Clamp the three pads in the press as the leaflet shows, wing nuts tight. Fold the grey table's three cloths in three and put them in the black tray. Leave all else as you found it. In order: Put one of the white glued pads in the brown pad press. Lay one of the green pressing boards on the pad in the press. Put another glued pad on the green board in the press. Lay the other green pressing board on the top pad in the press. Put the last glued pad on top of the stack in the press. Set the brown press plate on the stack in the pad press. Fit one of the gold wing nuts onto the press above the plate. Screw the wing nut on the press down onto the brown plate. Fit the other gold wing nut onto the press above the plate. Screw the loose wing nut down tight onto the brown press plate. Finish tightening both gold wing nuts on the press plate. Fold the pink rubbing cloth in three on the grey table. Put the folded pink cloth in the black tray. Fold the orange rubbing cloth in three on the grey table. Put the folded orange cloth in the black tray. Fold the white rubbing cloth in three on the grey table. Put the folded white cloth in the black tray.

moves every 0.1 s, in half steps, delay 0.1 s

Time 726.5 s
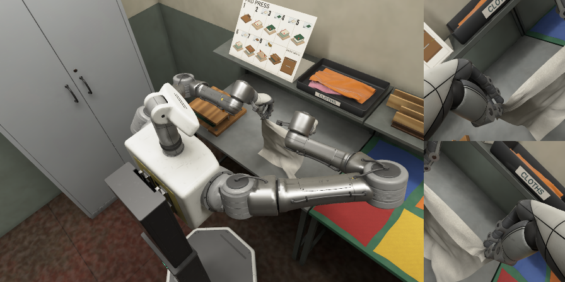C550 R563750452500600499554501584000t517540635i526553635m506552636r489547560e587682351 L527750490500600500416500446000t517457633i525442635m506444633r489453560e433721525

R526542525t503524491 L524544526t501485494
R528542527t503524491 L526542527t501485494
R528544527t503524491 L528544529t501485494
R530542529t503524491 L530542529t501485494
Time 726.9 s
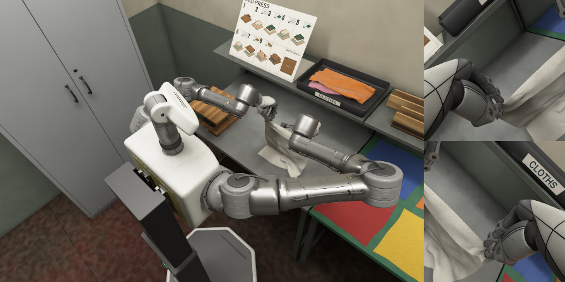C550 R569761458500600499554501584000t517540635i526553635m506552636r489547560e588690356 L533761496500600500416499446000t517457633i525442635m506444633r489453560e433726523

R530540529t503524491 L530540529t501485494
R530540527t503524491 L528540529t501485494
R528540527t503524491 L526542529t501485494
R526542527t503524491 L526542527t501485494
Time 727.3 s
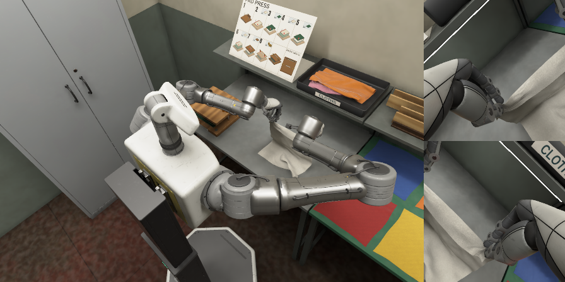C550 R575769464500600499554501584000t517540635i526553635m506552636r489547560e587695360 L538769501500600500416499446000t517457633i525442635m506444633r489453560e434729521

R524540524t503524491e495526528 L524542524t501485494e513510492
R525540522t503524491e495522528 L523540522t501485494
R523536522t503524491e494526523 L521536522t501485494
R519532519t503524491e493530519 L519534519t501485494
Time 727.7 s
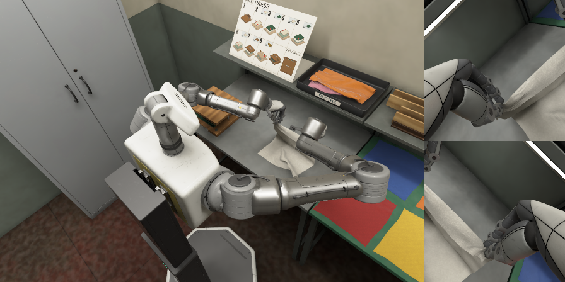C550 R581779470500600499554501584000t517540635i526553635m506552636r489547560e586701366 L545779507500600500416500446000t517457633i525442635m506444633r489453560e437732519

R515528517t503524491e493526517 L517528517t501485494
R514526513t503524491e494518521 L514526514t501485494
R512522512t503524491 L512522512t501485494
R511518510t503524491 L508518512t501485494
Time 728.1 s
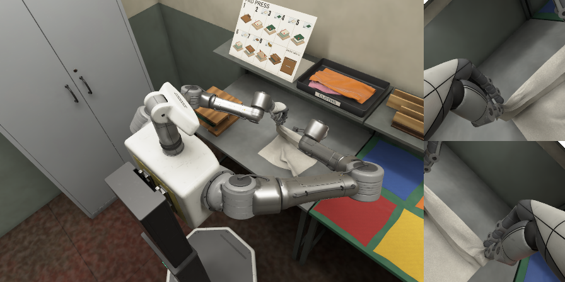C550 R584785473500600499554501584000t517540635i526553635m506552636r489547560e585705369 L548786511500600500416500446000t517457633i525442635m506444633r489453560e439734517

R505512507t503524491 L505510507t501485494
Rt503524491 Lt501485494
Rt503524491 Lt501485494
Rt503524491 Lt501485494
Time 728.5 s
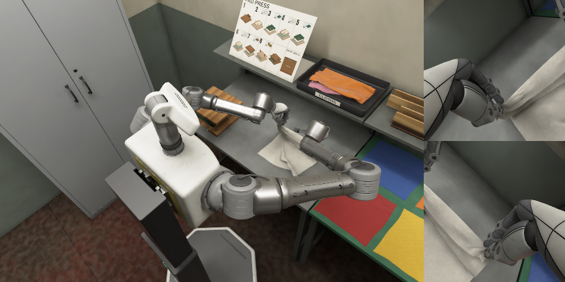C550 R586788475500600500554500584000t517540635i526553635m506552636r489547560e584706370 L550788512500600500416500446000t517457633i525442635m506444633r489453560e440735516

Rt503524491 Lt501485494
Rt503524491 Lt501485494
Rt503524491 Lt501485494
R500498498t503524491 Lt501485494
Rt503524491 Lt501485494
Rt503524491 Lt501485494
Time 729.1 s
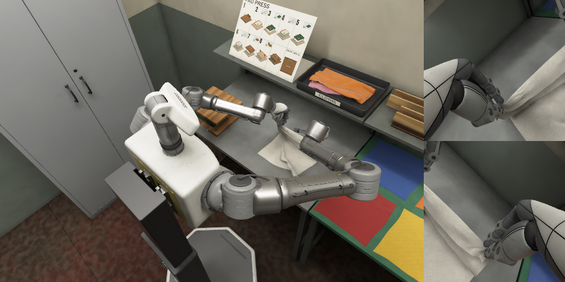C550 R586788475500600500554500584000t517540635i526553635m506552636r489547560e584706370 L550788512500600500416500446000t517457633i525442635m506444633r489453560e440735516

Rt503524491 Lt501485494
Rt503524491 Lt501485494
Rt503524491 Lt501485494
R493490495t503524491 L493492495t501485494
R488480490t503524491 L488482490t501485494
R481470483t503524491 L480470485t501485494
R477464478t503524491 L477462480t501485494
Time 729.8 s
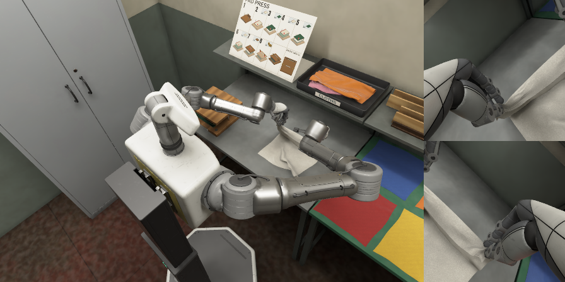C550 R585785473500600500554500584000t517540635i526553635m506552636r489547560e585705368 L548786511500600500416500446000t517457633i525442635m506444633r489453560e439735517

R474458475t503524491 L474456475t501485494
R470454475t503524491 L472452473t501485494
R470450473t503524491 L470450473t501485494
R470448471t503524491 L470450473t501485494
